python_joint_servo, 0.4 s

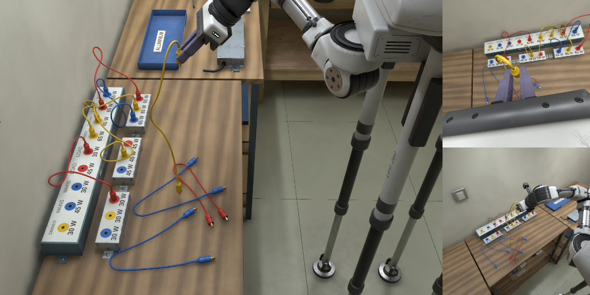R joints 59 107 -48 131 90 -96 72, 640 74 1235, 68 6 -73, 9 -100 0, 14. Torso joints 661. Base. Camera 516 976 1804, 3 -73 -69, -100 -4 -1
arm.servo_j([1.023, 1.870, -0.831, 2.286, 1.570, -1.677, 1.253])
arm.gripper.move(0.014)
torso.move(0.661)
base.move(0.000, 0.000, 0.000)

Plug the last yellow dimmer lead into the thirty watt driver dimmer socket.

arm.gripper.move(0.000)
